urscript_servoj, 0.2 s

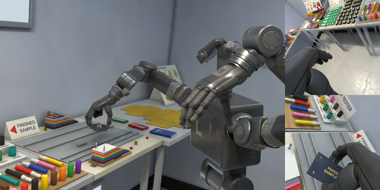R joints 132 61 -115 125 72 -72 72, 469 -245 121, 0 0 -100, 100 -10 0, 53, tips 15 12 124, 23 80 125, 6 80 125, -10 41 56, -22 42 51. L joints 20 112 24 87 110 -89 6, 381 494 354, 0 0 -100, -100 0 0, 96, tips 15 12 123, 21 -106 124, 4 -106 125, -13 -107 122, -28 -104 102. Torso joints 211. Base. Camera 788 1195 556, -32 -93 -19, -95 31 10
servoj([2.3044, 1.0657, -1.9991, 2.1767, 1.2567, -1.2611, 1.2525]) # right
rq_move(113) # right
set_thumb([0.015, 0.012, 0.124]) # right
set_index([0.023, 0.080, 0.125]) # right
set_middle([0.006, 0.080, 0.125]) # right
set_ring([-0.010, 0.041, 0.056]) # right
set_little([-0.022, 0.042, 0.051]) # right
servoj([0.3405, 1.9573, 0.4199, 1.5253, 1.9227, -1.5508, 0.1123]) # left
rq_move(0) # left
set_thumb([0.015, 0.012, 0.123]) # left
set_index([0.021, -0.106, 0.124]) # left
set_middle([0.004, -0.106, 0.125]) # left
set_ring([-0.013, -0.107, 0.122]) # left
set_little([-0.028, -0.104, 0.102]) # left
set_torso([0.211])
set_base([0.000, 0.000, 0.0000])

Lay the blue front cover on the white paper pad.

servoj([2.2955, 0.9650, -1.9858, 2.1873, 1.2431, -1.3878, 1.5113]) # right
rq_move(152) # right
set_thumb([0.015, 0.026, 0.123]) # right
set_index([0.023, 0.075, 0.125]) # right
set_middle([0.006, 0.074, 0.124]) # right
set_ring([-0.010, 0.042, 0.056]) # right
set_little([-0.021, 0.041, 0.051]) # right
